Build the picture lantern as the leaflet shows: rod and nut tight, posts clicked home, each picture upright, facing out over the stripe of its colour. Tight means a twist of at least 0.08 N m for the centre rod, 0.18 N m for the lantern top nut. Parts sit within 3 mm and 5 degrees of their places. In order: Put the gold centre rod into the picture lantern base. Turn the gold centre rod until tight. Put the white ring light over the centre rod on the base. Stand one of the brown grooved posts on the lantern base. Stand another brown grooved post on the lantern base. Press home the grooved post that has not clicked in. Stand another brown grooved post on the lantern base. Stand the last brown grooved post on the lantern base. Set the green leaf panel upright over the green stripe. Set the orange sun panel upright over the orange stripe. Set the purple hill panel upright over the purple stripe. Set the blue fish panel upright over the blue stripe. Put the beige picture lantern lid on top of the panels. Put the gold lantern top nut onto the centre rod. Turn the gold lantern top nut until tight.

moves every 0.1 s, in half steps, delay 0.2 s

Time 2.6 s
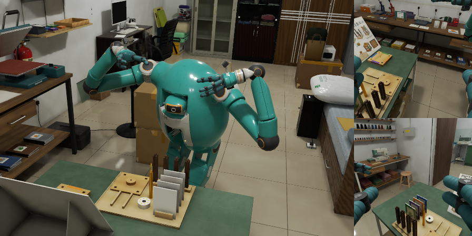C524 R459600615546507411411497454081t500446645i512545646m488545646e392653692 L532616594405530497496498600126t500575645i512426647m488426647e607669581

Rt500509500i500488500m500488500
Rt500509500i500488500m500488500
Rt500510500i500489500m500489500
Rt500512500i500495500m500495500
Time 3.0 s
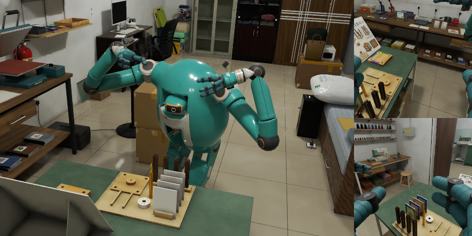C524 R459600615546507411411497454057t500457646i512531647m488531647e392653692 L532615594405530497496498600126t500575645i512426647m488426647e607669581

Rt500512500i500496500m500496500
Rt500512500
Rt500506499i500493499m500493499
Rt500502500i500499500m500499500
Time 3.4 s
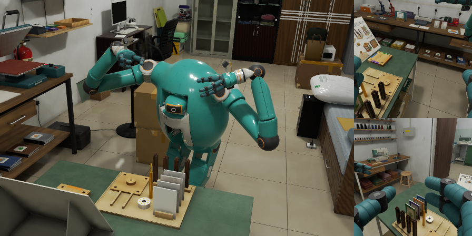C524 R459600615546507411411497454035t500471646i512523647m488523647e392653692 L532615594405530497496498600126t500575645i512426647m488426647e607669581

Rt500502500i500501500m500501500
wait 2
B501501501
B503504503
B507509507
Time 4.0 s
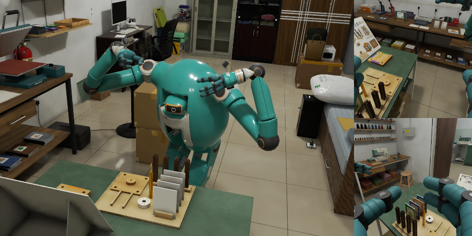C524 R459600615546507411411497454028t500476645i512522646m488522646e392653692 L532615594405530497496498600126t500575645i512426647m488426647e607669581

B511514512
B514519516
B517524519
B520528522
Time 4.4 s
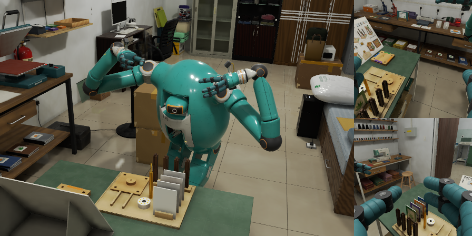C524 R462600610547507412412497452028t500477645i512522646m488522646e393653685 L535615590405530495494498600126t500575645i512426647m488426647e610669579

B522531524
B524533526
B526535528
B526536529
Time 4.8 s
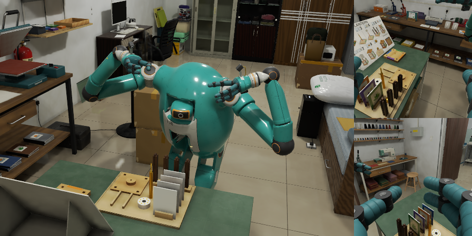C524 R472600592553507416416497447028t500477645i512522646m488522646e398653662 L546615577405530489488498599126t500575645i512426647m488426647e622669571

B526536530
B526536530
B526535529
B525534527
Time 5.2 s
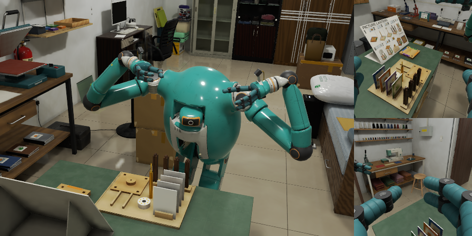C524 R487600569560507421421497439028t500477645i512522646m488522646e407653632 L562615560407530480479498598126t500575645i512426647m488426647e638669561

B523532525
B521529523
B518525520
B515521517
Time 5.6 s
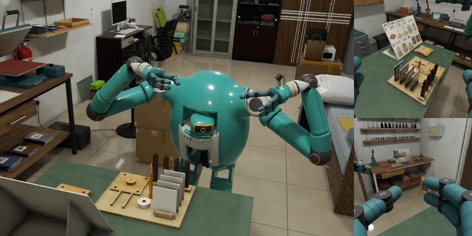C524 R503600548567508426426497433028t500477645i512522646m488522646e418653605 L579616546409530472471498596126t500575645i512426647m488426647e655669554

B512516513
B509511510
B505506506
hold
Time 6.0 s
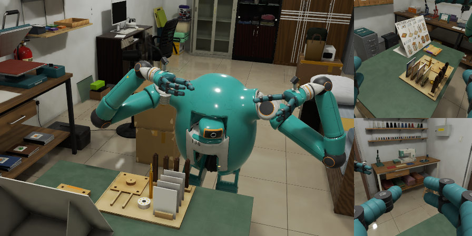C524 R515600536571508430430497429028t500477645i512522646m488522646e427653588 L590616538410530468466498594126t500575645i512426647m488426647e665669550

hold
hold
R501498498
R501494496494500501500
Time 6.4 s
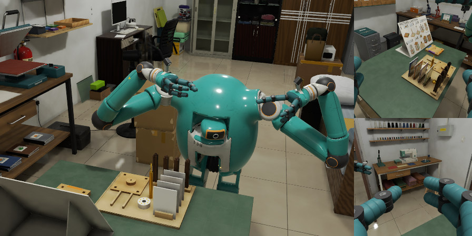C524 R516600534572507431431497428028t500477645i512522646m488522646e428653585 L592615537410530467465498593126t500575645i512426647m488426647e667669549

R502486494486500503500
R500476493478502504500e498494499
R501466491471502507500e497490501
R502460489463504509500e498492499
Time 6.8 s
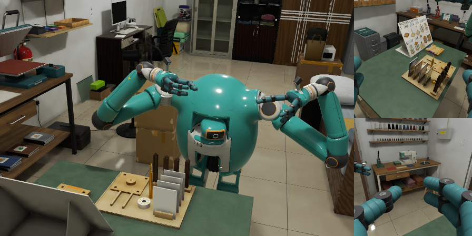C524 R516598534571505430431493428028t500477645i512522646m488522646e428653585 L592615537410530467465498593126t500575645i512426647m488426647e667669549

R502452489455506511500e499492497
R503446492448506513500e501492496
R502438497441508516500e501488496
R504434501432512520500e499488497
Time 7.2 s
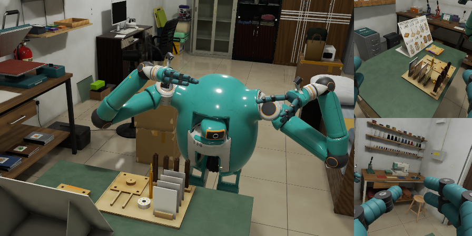C524 R517589531570490429430469436028t500477645i512522646m488522646e428651584 L592616537410530467465498593126t500575645i512426647m488426647e667669549

R506434509425514522500e501488496
R509434518420516526500e501486496
R514436526414520529500e502484494
R520440539407522532500e502482494
